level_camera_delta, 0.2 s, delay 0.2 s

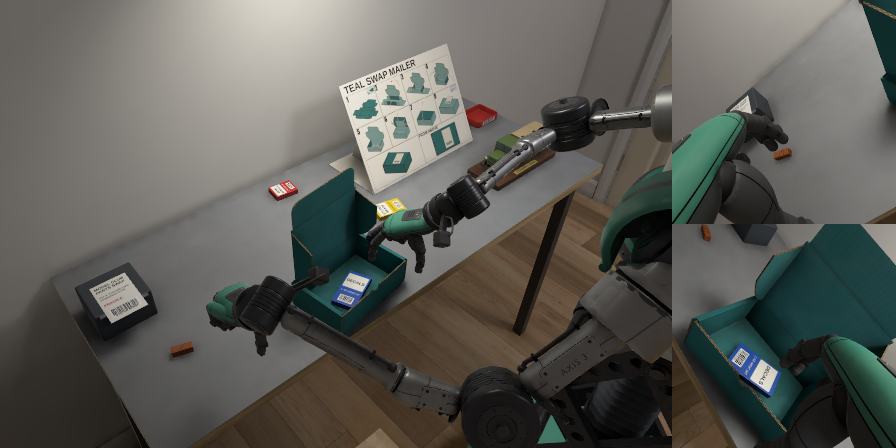R 124 791 804, -5 100 2, -93 -6 37, 81, tips 15 -2 124, 24 95 125, 7 95 125, -10 40 66, -21 39 59. L -153 757 600, -6 100 7, 61 9 -79, 81, tips 15 1 124, 24 -95 125, 7 -95 125, -10 -40 66, -21 -39 60. Base. Camera 919, 0 65 76, 100 0 0

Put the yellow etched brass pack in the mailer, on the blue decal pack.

R517505526502509501499t500500500i500500500m500500500r500500499l499500500 L500500500500500500499t500499500i500500500m500500500r500500500l501500500 B500500500
